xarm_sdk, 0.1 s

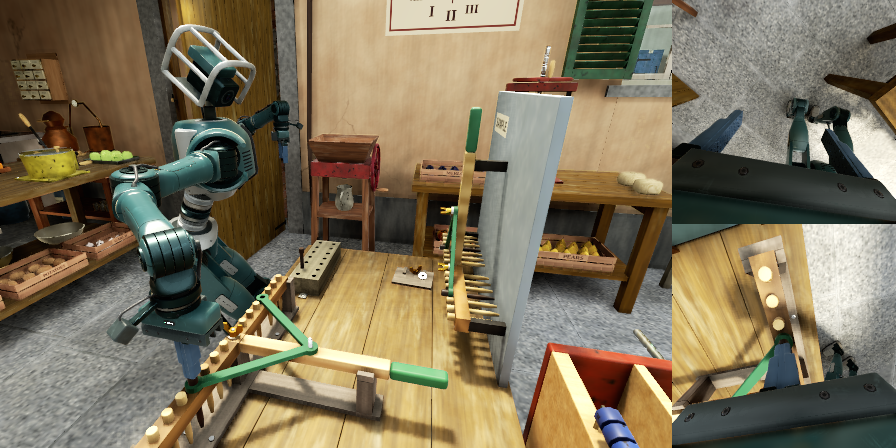R -11 -781 149, 0 -1 -100, -85 52 -1, 0. L 298 282 277, 0 0 -100, 0 -100 0, 110. Base. Camera 93 -1266 571, 26 89 -37, 96 -28 -1
right.set_servo_cartesian([-11.0, -780.5, 148.5, -179.7, -0.3, -121.3])
right.set_gripper_position(0)
left.set_servo_cartesian([297.8, 281.7, 276.8, 179.8, 0.2, 0.1])
left.set_gripper_position(850)
base.move(0.0, 0.0, 0.0)

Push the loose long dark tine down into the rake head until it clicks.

right.set_servo_cartesian([-2.0, -767.8, 164.6, -180.0, 0.3, -121.3])
right.set_gripper_position(263)
left.set_servo_cartesian([298.0, 279.6, 278.3, 180.0, 0.2, 0.1])
base.move(0.0, -0.1, 0.0)
